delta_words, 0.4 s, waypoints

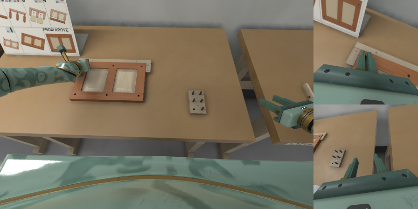R 406 463 261, -20 58 79, 97 1 24, 46. L -376 567 542, -14 57 81, 99 0 17, 7. Base. Camera 1469, 0 88 47, 100 0 0

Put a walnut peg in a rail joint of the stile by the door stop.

R right 0 L up 1 ccw 1 tipleft 1 open 10 B500500500
